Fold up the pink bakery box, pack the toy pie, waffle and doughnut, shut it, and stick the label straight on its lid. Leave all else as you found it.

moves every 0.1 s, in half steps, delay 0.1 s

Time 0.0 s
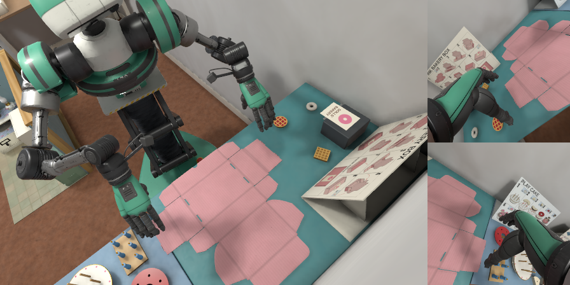C555 R428668315500600500548500412096t515488623i521606624m504606625r487607622l472604602e338651350 L504680397500600501453499588096t515512623i521394624m504394625r487393622l472396602e481677489

hold
B501502506
B504506521
B508511538
B510515548
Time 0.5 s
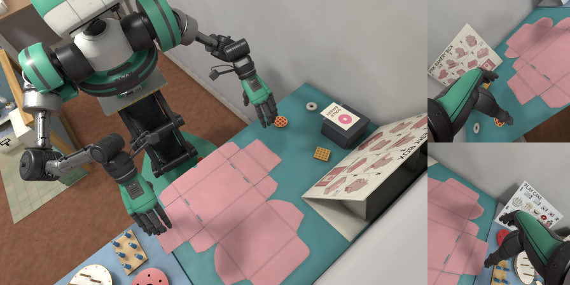C555 R435668317500600500551500414096t515488623i521606624m504606625r487607622l472604602e342651349 L507680402500600501449500586096t515512623i521394624m504394625r487393622l472396602e481677491

B510515548
B508512538
B504506520
hold
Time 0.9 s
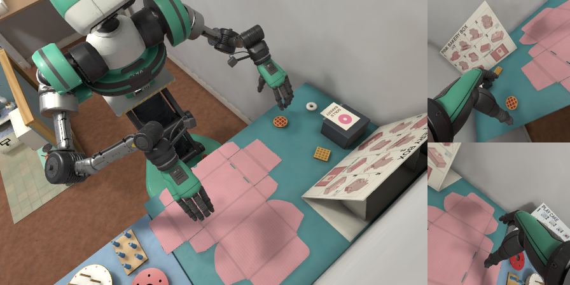C555 R461668325499600500562500421096t515488623i521606624m504606625r487607622l472604602e364651345 L521681418499600500439499579096t515512623i521394624m504394625r487393622l472396602e483677504

hold
hold
hold
hold
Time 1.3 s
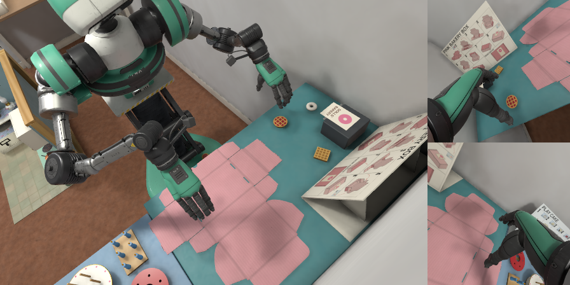C555 R460668324500600500562500421096t515488623i521606624m504606625r487607622l472604602e365651345 L520680419500600500439499579096t515512623i521394624m504394625r487393622l472396602e483677505

hold
L498498500
hold
hold
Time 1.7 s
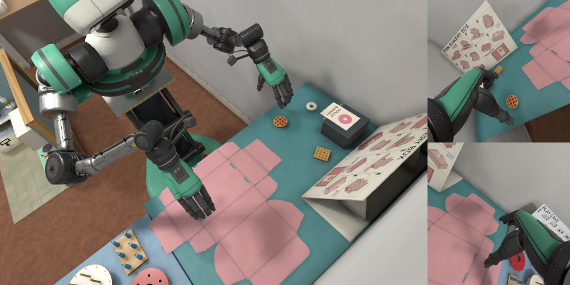C555 R460668325500600500562500421096t515488623i521606624m504606625r487607622l472604602e365651345 L521680419500600500439499579096t515512623i521394624m504394625r487393622l472396602e483677505

hold
Lt511493502i500495498m500498500
Lt543468499i502485493m500490498r500495498l499499499
Lt559437483i504470481m500476494r498486495l496494496
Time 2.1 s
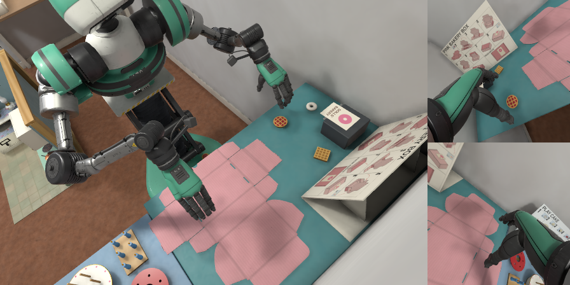C555 R460668325500600500562500421096t515488623i521606624m504606625r487607622l472604602e365651345 L521680419500600500439499579096t521509624i521392623m504393625r487393622l472396602e483677505

Lt545415463i505471479m500462483r496472485l492487489
Lt502413452i504476478m500465480r496470480l491485487
Lt484443466m501483488r497479484l492487487
Lt483474484i501496496m501492492r499493494
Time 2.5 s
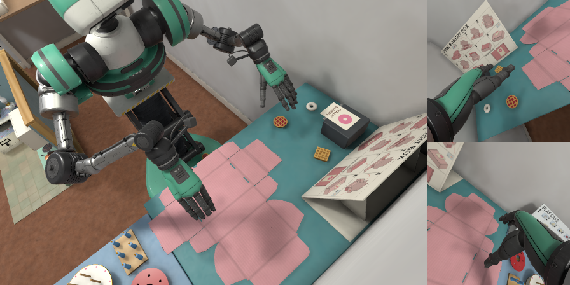C555 R460668325500600500562500421096t515488623i521606624m504606625r487607622l472604602e365651345 L521680419500600501439499579042t574413583i526360602m504352607r484362605l464385594e483677505

Lt490494499i498504505m500501501l497496495
Lt496509507i492532523m499526515r500519514l498499498
Lt490524512i491566528m499580514r503564517l503530514
Lt480538510i494576519m502600476r506594486l512568502
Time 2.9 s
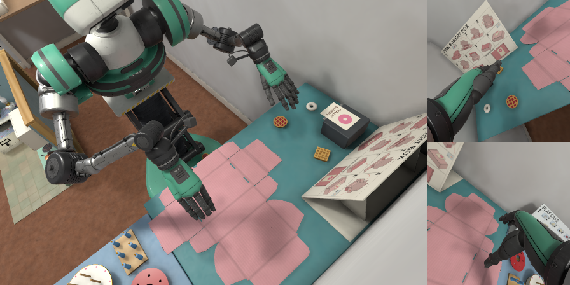C555 R460668325500600500562500421096t515488623i521606624m504606625r487607622l472604602e365651345 L521680419500600500439499579018t557403581i521376615m504365617r483369610l461383592e483677505

Lt468545498i498558504m503574456r506578452l516575473
Lt474533493i499530497r504537449l510548457
Lt483520496l506514467
Lt493508497i500505499m500502493
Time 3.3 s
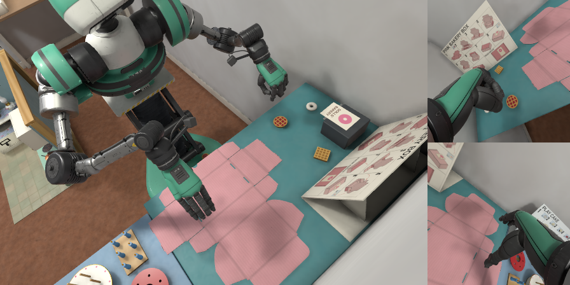C555 R460668325500600500562500421096t515488623i521606624m504606625r487607622l472604602e365651345 L521680419500600500439499579000t526450583i516445626m506456580r490460570l476462568e483677505

Lt497504500i500502500m500500495r500500498l501500495
Rt511507502i500505498m500502500 Lt498503498i501505499m500500496
Rt543533499i502515493m500510498r499506498l499501499
Rt559563483i504530481m500524494r498514495l496506496
